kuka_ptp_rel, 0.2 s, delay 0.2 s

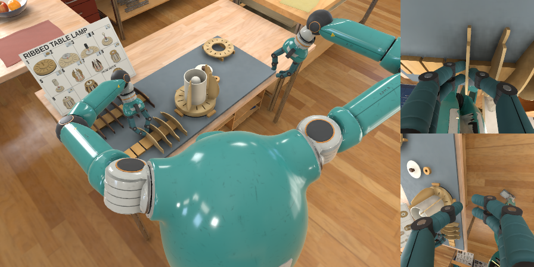R joints 102 102 -81 116 -70 72 4, 426 -338 296, 25 20 -95, -82 -49 -31, 13, tips 0 -16 146, 12 15 147, -12 15 147. L joints 70 47 -62 71 -79 98 -25, 444 202 55, -47 -19 -86, 47 -88 -5, 1, tips 0 9 146, 12 -9 148, -12 -9 147. Torso joints 475. Base. Camera -249 160 953, 56 -17 -81, -25 -97 2

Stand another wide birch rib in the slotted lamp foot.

R: PTP_REL {A1 -0.01, A2 0.08, A3 0.00, A4 0.06, A5 0.01, A6 -0.02, A7 -0.02}
R: GRIP(12.7)
L: PTP_REL {A1 1.57, A2 1.45, A3 0.94, A4 2.32, A5 1.58, A6 1.82, A7 2.15}
L: GRIP(0.0)
L: SET_thumb({thumb_x 0.0, thumb_y -8.2, thumb_z -4.3})
L: SET_index({index_x 0.0, index_y 5.0, index_z -2.5})
L: SET_middle({middle_x 0.0, middle_y 5.7, middle_z -2.6})
